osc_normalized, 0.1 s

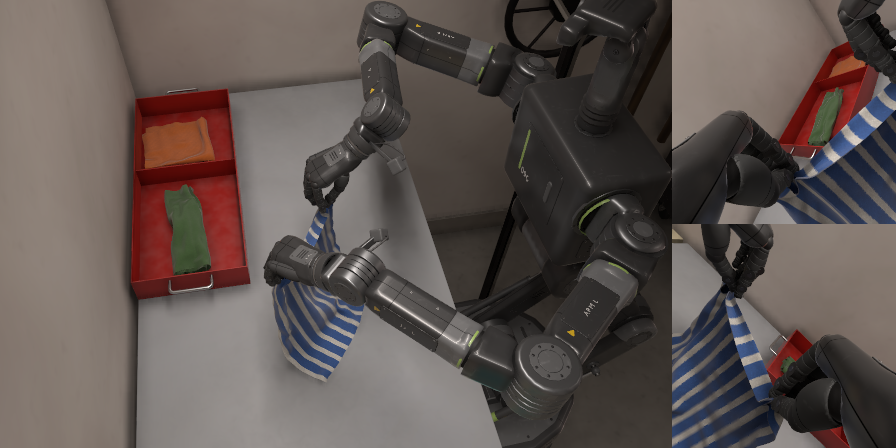R 496 -61 243, 15 3 -99, 97 17 15, 0, tips 14 42 124, 22 49 125, 3 47 126, -13 47 122, -28 49 109. L 591 79 243, 23 -26 -94, -61 71 -35, 0, tips 13 -46 122, 22 -51 126, 2 -50 127, -13 -47 121, -28 -49 109. Base. Camera 647 752 1234, -13 -60 -79, -98 21 0

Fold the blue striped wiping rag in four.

[0.000, 0.004, 0.005, 0.000, 0.000, 0.000, 1.00, 0.000, 0.000, 0.000, 0.000, 0.000, 0.000, 0.000, 0.000, 0.000, 0.000, 0.000, 0.000, 0.000, 0.000, 0.000, 0.000, 0.000, 0.000, 0.000, 0.000, 0.000, 1.00, 0.000, 0.000, 0.000, 0.000, 0.000, 0.000, 0.000, 0.000, 0.000, 0.000, 0.000, 0.000, 0.000, 0.000, 0.000, 0.000, 0.000, 0.000]
